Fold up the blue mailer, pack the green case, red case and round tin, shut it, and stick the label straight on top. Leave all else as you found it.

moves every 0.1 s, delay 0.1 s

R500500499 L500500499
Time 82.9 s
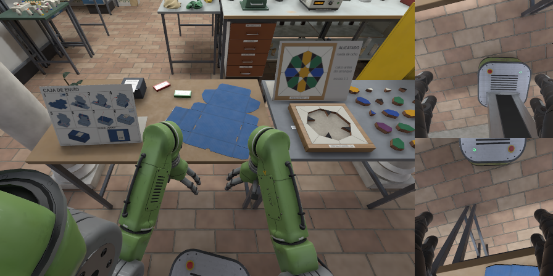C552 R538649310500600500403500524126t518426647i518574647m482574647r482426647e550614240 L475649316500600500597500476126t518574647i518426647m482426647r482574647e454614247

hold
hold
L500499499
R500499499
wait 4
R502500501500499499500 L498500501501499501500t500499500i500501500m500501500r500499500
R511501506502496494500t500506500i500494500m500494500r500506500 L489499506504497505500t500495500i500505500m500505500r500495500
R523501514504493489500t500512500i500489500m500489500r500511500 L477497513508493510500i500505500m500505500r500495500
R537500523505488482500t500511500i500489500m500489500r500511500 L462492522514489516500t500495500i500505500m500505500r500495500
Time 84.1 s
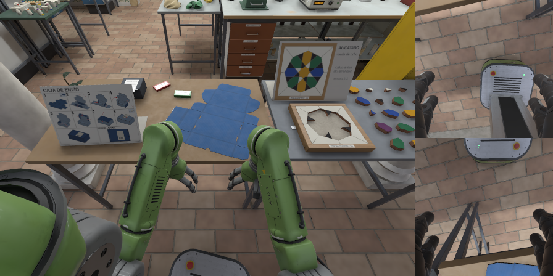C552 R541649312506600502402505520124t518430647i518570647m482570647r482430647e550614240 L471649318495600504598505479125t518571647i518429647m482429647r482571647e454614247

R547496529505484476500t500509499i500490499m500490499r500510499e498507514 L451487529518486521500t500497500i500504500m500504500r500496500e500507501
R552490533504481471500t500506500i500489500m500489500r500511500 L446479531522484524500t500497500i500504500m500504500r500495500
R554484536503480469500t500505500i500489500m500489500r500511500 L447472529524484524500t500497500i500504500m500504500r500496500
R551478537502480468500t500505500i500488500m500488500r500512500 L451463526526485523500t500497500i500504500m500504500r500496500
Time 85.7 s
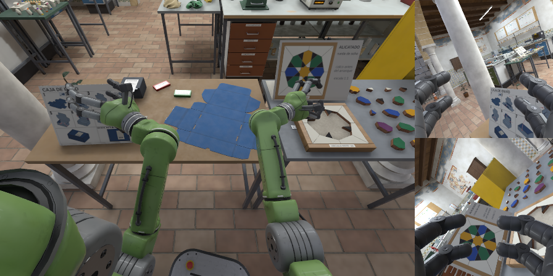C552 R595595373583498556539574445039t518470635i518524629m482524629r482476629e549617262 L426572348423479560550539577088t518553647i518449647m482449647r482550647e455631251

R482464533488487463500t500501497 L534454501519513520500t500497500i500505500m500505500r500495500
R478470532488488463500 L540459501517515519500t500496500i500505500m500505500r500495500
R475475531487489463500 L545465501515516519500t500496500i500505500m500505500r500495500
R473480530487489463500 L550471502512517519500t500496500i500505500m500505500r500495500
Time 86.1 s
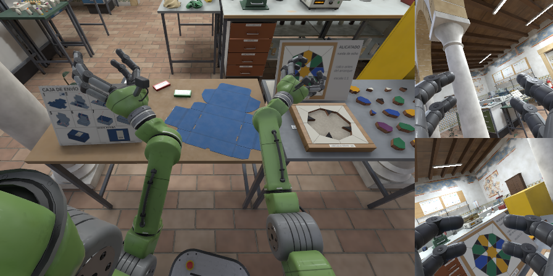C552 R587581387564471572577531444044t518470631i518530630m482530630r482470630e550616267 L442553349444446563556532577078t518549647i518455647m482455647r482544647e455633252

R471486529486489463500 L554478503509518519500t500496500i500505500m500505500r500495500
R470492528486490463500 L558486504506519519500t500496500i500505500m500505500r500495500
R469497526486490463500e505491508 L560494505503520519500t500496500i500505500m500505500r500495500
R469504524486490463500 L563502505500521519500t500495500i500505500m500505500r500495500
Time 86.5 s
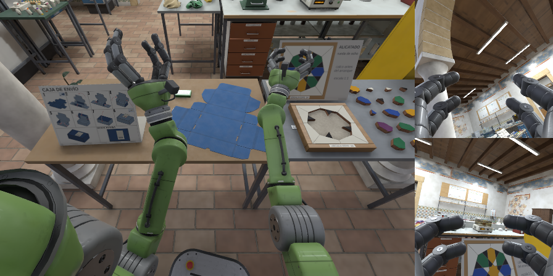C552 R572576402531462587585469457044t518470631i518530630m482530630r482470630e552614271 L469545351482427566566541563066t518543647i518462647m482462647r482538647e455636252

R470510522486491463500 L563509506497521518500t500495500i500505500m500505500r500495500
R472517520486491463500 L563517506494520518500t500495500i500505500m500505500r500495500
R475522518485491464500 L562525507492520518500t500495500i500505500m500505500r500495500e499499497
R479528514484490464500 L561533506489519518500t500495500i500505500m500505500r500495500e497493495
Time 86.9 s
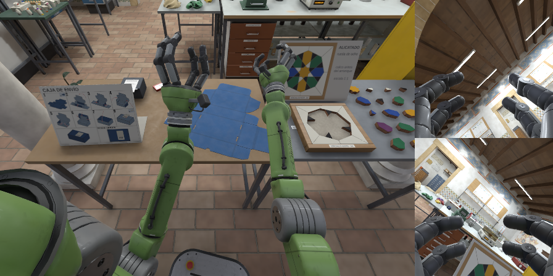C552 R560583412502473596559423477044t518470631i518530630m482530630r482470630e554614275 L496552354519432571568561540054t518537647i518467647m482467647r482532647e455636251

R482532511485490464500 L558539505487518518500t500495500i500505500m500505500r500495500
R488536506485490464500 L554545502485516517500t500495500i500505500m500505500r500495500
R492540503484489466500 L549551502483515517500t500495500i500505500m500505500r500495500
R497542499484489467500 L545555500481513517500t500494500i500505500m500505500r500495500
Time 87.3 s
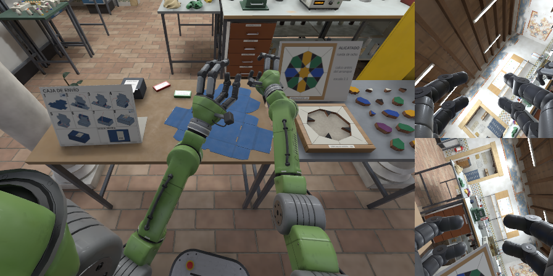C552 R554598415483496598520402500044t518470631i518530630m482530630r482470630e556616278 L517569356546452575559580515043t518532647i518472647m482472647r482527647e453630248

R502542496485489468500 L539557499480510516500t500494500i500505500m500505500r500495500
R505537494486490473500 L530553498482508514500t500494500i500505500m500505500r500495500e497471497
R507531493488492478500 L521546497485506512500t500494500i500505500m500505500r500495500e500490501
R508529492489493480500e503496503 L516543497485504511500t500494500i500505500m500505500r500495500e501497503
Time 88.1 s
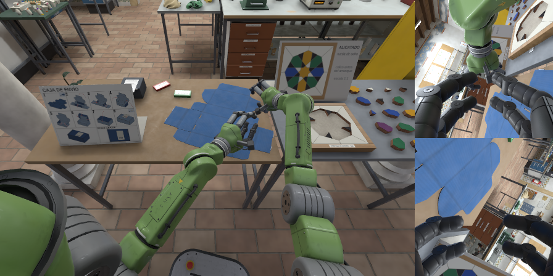C552 R562634406477558578438429534044t518470631i518530630m482530630r482470630e562611283 L539620353565520574519589459015t518516647i518485647m482485647r482515647e451616246

R534538468479486473500 L495563486480494518500t500494500i500506500m500506500r500495500
R535536466479487475500 L489561484481492518500t500497498i500505498m500505498r500495498
R531525470482490479500 L487546486485492515500t500491496i500514494m500514494r500486494
R525517476486492485500 L488532489490494512500t500498499i500503499m500503499r500497499
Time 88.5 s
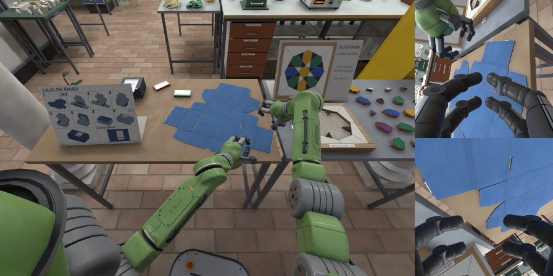C552 R577649392489583555412466534044t518470631i518530630m482530630r482470630e565608284 L535645347548553570503579439000t518509645i518493645m482493645r482507645e451617248

R515508485491495491500 L493516494494496507500t500494498i500508497m500508497r500492497
R505503494 L497505497t500498500i500502500m500503499r500497499
hold
L500499499t500502502i500496502m500497502r500503502
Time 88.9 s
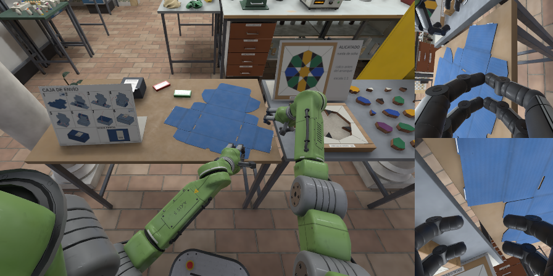C552 R581652388494588547409476533044t518470631i518530630m482530630r482470630e565607284 L532650346542559569500576435000t518508645i518494645m482493645r482506645e451616248

Lt500502501
Lm500498501
Lr500501500
R499498498 L500499498
hold
L500499499
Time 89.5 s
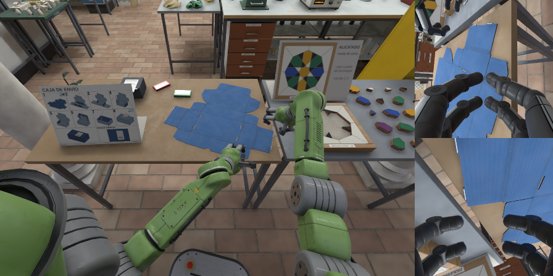C552 R580652388494588547409476533044t518470631i518530630m482530630r482470630e565607284 L533650346542559569500576435003t518509646i518491647m482491647r482509647e451616248

hold
hold
B502499502
B509496511
B521491524
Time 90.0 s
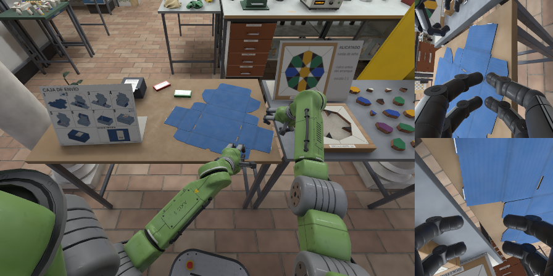C552 R581651389494588548409476533044t518470631i518530630m482530630r482470630e566607285 L533649346543559569500576435003t518509646i518491647m482491647r482509647e452616250

B533486538
B543482549
B550480556
B552479559
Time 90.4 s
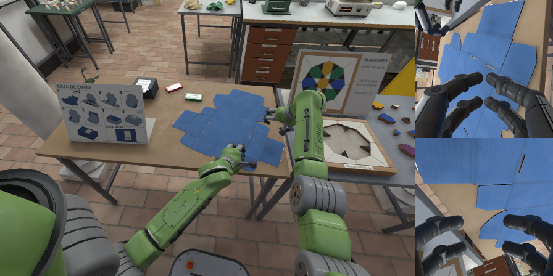C552 R580652389494588547409476533044t518470631i518530630m482530630r482470630e565607285 L533650346542559569500576435003t518509646i518491647m482491647r482509647e451617249

B551480559
B546482554
B538485544
B528488532
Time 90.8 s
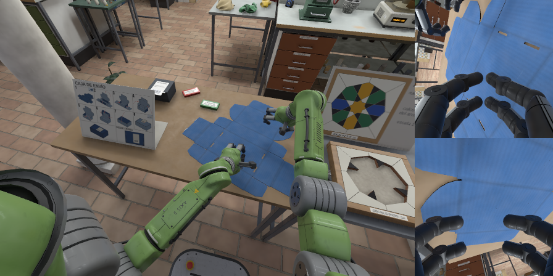C552 R580652388494588547409476533044t518470631i518530630m482530630r482470630e564607283 L532650345542559568500576435003t518509646i518491647m482491647r482509647e450616247

B515493518
hold
hold
hold
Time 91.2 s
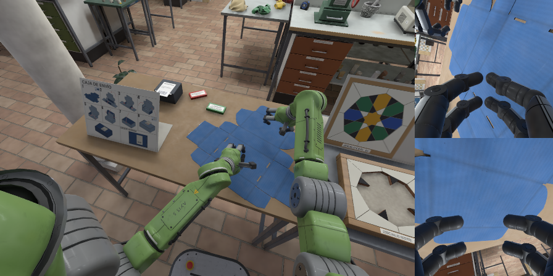C552 R580652388494588547409476533044t518470631i518530630m482530630r482470630e565607283 L532649345543559569500576435003t518509646i518491647m482491647r482509647e450616248

hold
hold
hold
hold
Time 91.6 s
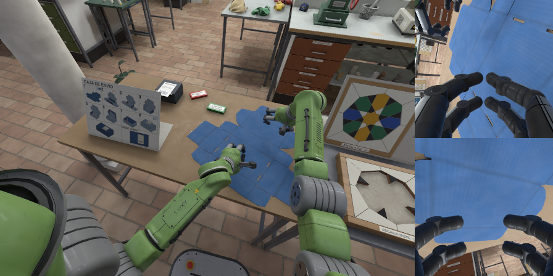C552 R580652388494588547409476533044t518470631i518530630m482530630r482470630e565607284 L533650346542559569500576435003t518509646i518491647m482491647r482509647e451616248

hold
hold
hold
R505517499e500499501 L504517499e503512503
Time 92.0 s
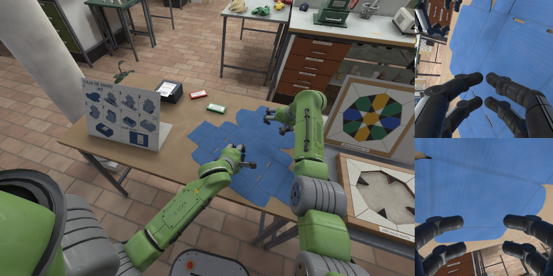C552 R580652388494588547409476533044t518470631i518530630m482530630r482470630e565607285 L533649346543559569500576435003t518509646i518491647m482491647r482509647e451616249

R510534498e502498500 L508534499e504519505
R510538497 L508538499
R507529498 L506530499
R502522498 L502521498
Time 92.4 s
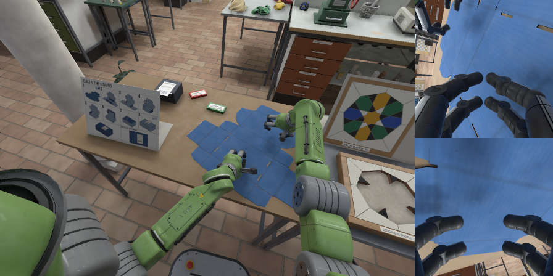C552 R584665388493588547409476533044t518470631i518530630m482530630r482470630e567607284 L536663345542559569500576435003t518509646i518491647m482491647r482509647e452622250

R500514498 L500514498
R499506499 L499507498
R499503499 Lr500503501
Lr500505502
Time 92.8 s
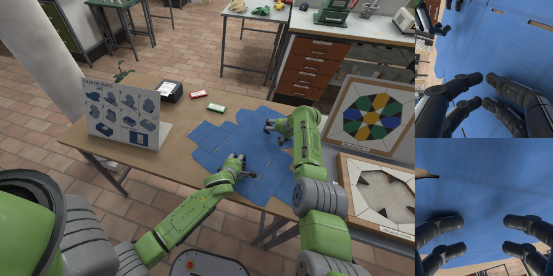C552 R584668388494588548409476533044t518470630i518530630m482530630r482470630e567609284 L536666346543559569500576435003t518509646i518491647m482490647r482505645e453623251

Lr500507502
hold
R497502497 L497503498r500508503
R495502494 L496503494r500509503
R492502489 L492504489r500510503
R489502485 L489503483r500511503
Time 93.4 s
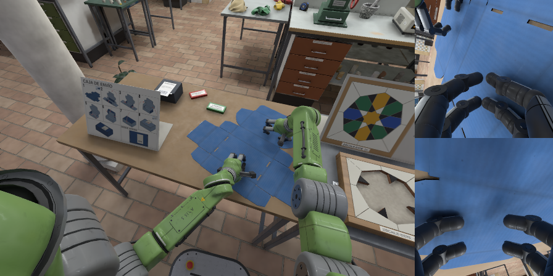C552 R583668387494588547409476533044t518471630i518530630m482530630r482470630e566610282 L535666344543559569500576435003t518509646i518491647m482490647r482505645e451623249

R483502486t500499502 L487503478r500512504
R477502490e495504493 L488504476r500513504e482504486
R473502494e489504493 L489504475r500513504
R471503496t500499501e488505494 L489504475r500513503
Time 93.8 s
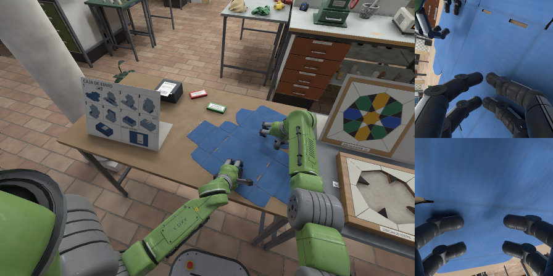C552 R576667383494588547409476533044t518470631i518530630m482530630r482470630e562611278 L531665336543558569500576435003t518510646i518491647m482490647r482506646e444623244

R470503496 L489504475r500514503
R470503496 L490504477
R474503500 L493504483r500515504
R481503504 L498505490
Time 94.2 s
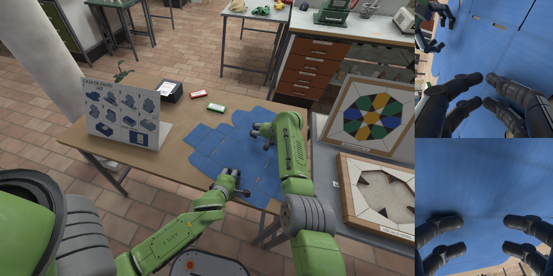C552 R565668382494588547408476533045t518469631i518530630m482530630r482470630e557613276 L528665327543559569500576435003t518510646i518491647m482490647r482506645e437621241

R488503506 Lr500515504
R492503504 L501505498r500516504
R496503502t501501501
Lr500517505
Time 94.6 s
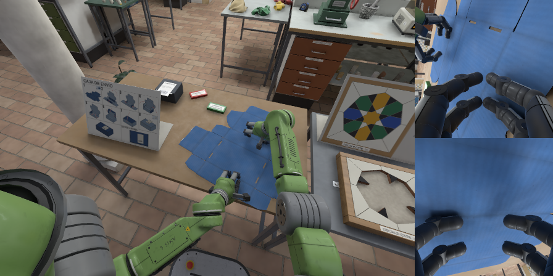C552 R561668384494588547408477533045t518469631i518530630m482530630r482470630e557612278 L528665326543559569500576435003t518509646i518491647m482491647r482506646e437621241

Lr500518505
R499503499t500501501
R500501499 L500503500r500518504
R506494498500502500500t500501501 L501496504500502499500r500519504
R517487498499503500500 L502489510500505500500
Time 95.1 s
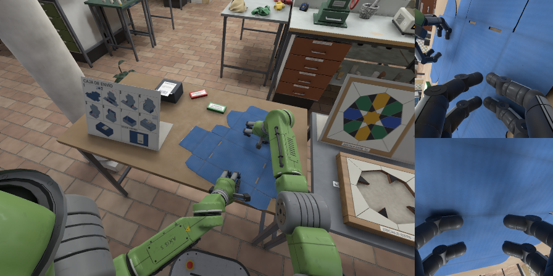C552 R561668384494588547408477532045t519469631i518530630m482530630r482470630e557612278 L528665326542559569499576435003t518509646i518491647m482491647r482508646e437621241

R533486497499506499500 L505490520500510500500
R546492496499508497500t499500499 L507494528500514500500r500505501
R553498495499509496500 L506497529500513499500r500493499
R555499495498509496500t500500499 L505500524500511499500r500487497
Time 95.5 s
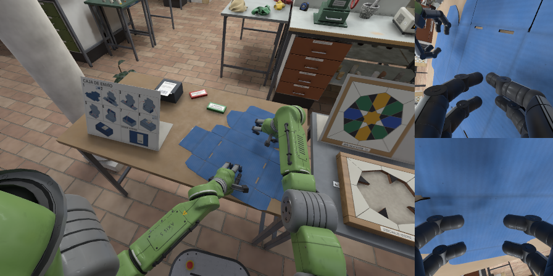C552 R576664382501589546411480541044t518470631i518530630m482530630r482470630e562610278 L530662335552560561489575435003t518509646i518491647m482491647r482524650e445620242

R553499496498509496500 L502506513501507500500r500487497
R550502496498509496500 L500511504501503500500r500491498
R536509497498507494500 L499513499
R522514498497504493500 L499512499
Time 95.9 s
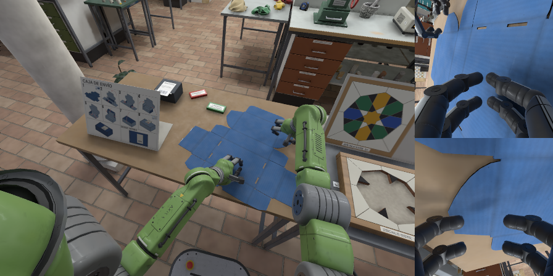C552 R598665380511590542416486553044t519470631i518530630m482530630r482470630e568608281 L532665340558559556484576437003t518510646i518491647m482491647r482509647e448622243

R509511499 L499510499r500502500
R502504500499501498500 Lr500506502
R499502500 Lr500509503
Lr500511503
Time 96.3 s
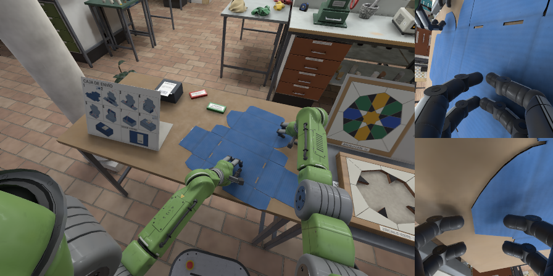C552 R602668381517590540417491555044t519470631i518530630m482530630r482470630e568608283 L532666340558559557484576437003t518509646i518491647m482489647r482502644e448623244

Lr500513504
Lr500514504
R500500501 L499507499r500515505
Lr500516505
Lr500517505
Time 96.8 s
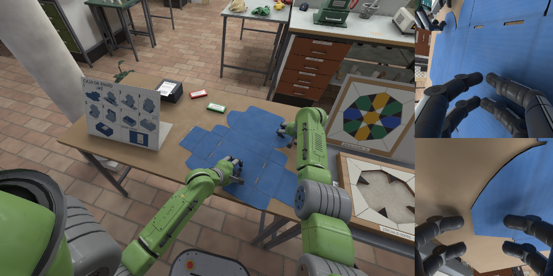C552 R602669381517590539417492555044t519470631i518530630m482530630r482470630e568608283 L532666340558559557484576437003t518509646i518491647m482489647r482503644e449622244

Lr500519506
Lr500520506
Lr500520506
R499501501 L499510499r500521506
R497503503 L499515499r500522506
R496504504 L499517499r500523506
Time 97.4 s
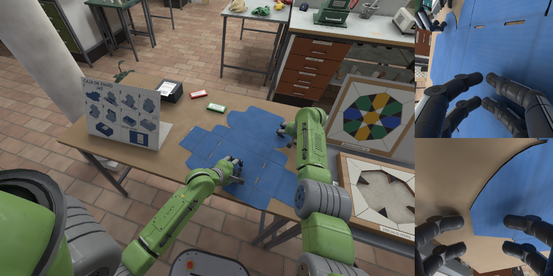C552 R602669381517590539417491555044t519470631i518530630m482530630r482470630e568608283 L532666341558559557484576437003t518509646i518491647m482490647r482504645e449622245

R495504504 Lr500524506
R495503504 Lr500526506
R496502504 Lr500527506
R497501503501499502500 Lr500528506
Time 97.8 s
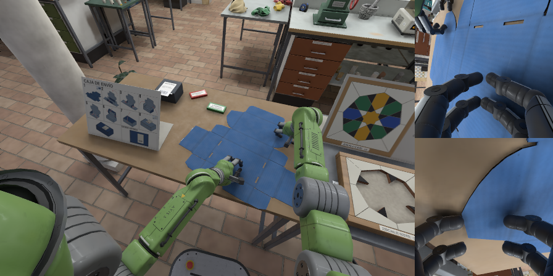C551 R600670383517590539417492555044t519470630i518530630m482530630r482470630e568608285 L532666341557559557484576437003t518509646i518491647m482489647r482503645e449623245

R498500503504499506500 Lr500529506
R500499502506500510500 Lr500531506
R501498501507500511500t499502500 Lr500532506
R501498501508500512500t499503500 Lr500533507
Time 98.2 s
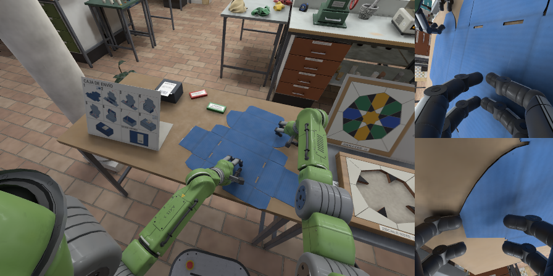C551 R600669384507588546418479554046t519468631i518530630m482530630r482470630e570609283 L532666341557559557484576437003t518509646i518491647m482489647r482503645e449623245

R501497501508500513500 Lr500534507
R501496500509500514500t500504500 Lr500535507
R501494500510500516500 Lr500536506
R500494500511501515500t500504499 L499516498r500536506
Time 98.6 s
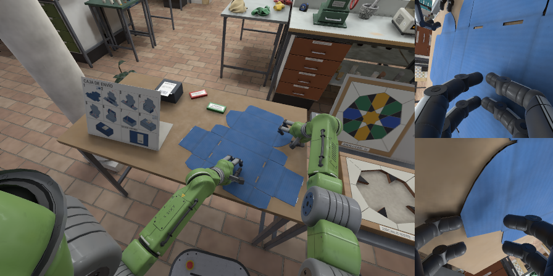C552 R600666383490581557425456549046t518468632i518530630m482530630r482470630e574611278 L532666341557559557484576438003t518509646i518491647m482490647r482504645e449623245

R500493499512503512500 Lr500537506
R499492499511503510500t501505498 Lr500538506
R498491500508501509500 Lr500539506
R499490501506501507500t501500499 Lr500539506
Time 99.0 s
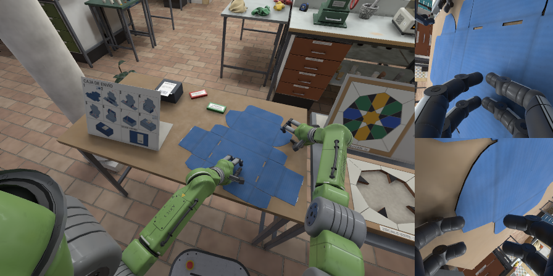C552 R599663383482571568433440544042t518472630i518530630m482530630r482470630e574614273 L532666341557559557484577438003t518509646i518491647m482490647r482505646e449623245

R498490502503500505500t500498500 Lr500540506
R497490503t500497501 Lr500540505
R496488504 Lr500541505
R494491504500500500500 Lr500541505
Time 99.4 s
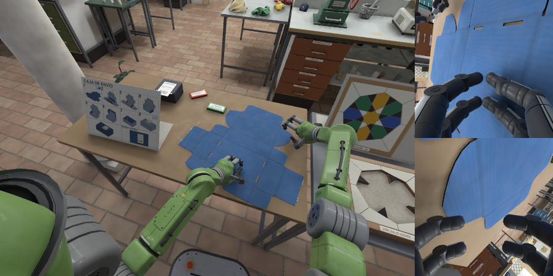C552 R598658384478567571437435542044t519471630i518530630m482530630r482470630e575614272 L532666341557558557484577438003t518509646i518491647m482490647r482506646e449623245

R493492505 Lr500541504
R494494505 Lr500542504
hold
hold
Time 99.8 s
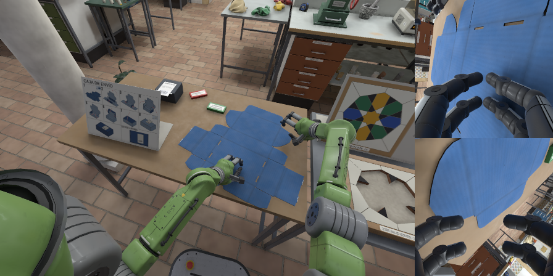C552 R596655385478567571437435542044t519470631i518530630m482530630r482470630e574613273 L532665342557558557484577438003t518509646i518491647m482490647r482507646e449623245

hold
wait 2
R501502501
hold
hold
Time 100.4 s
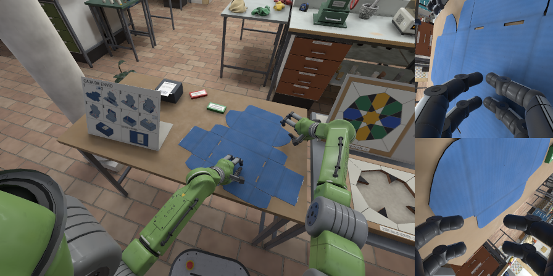C552 R596655385478567571437435542044t519470631i518530630m482530630r482470630e574613273 L532665342557558557484577438003t518509646i518491647m482490647r482507646e449623245

hold
R505503502496499496500 Lr500542504
R509505504491497491500
R512505506487496488500
